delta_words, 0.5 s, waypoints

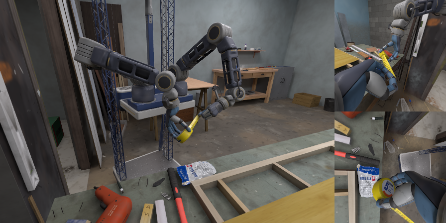R 63 297 557, 70 64 -32, -53 77 36, 50, tips 13 11 106, 18 76 106, 1 71 108, -12 62 104. L 152 287 716, -78 58 22, 32 7 95, 0, tips 15 -32 90, 16 -45 92, 6 -37 53, -8 -36 47. Camera 452, 0 34 94, 100 0 0

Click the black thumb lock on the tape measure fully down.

R up 1 tipaway 0 close 16t504516498i500495500m501492500r501491498 L right 0 open 7t500506500i499491500m500500506r500502507
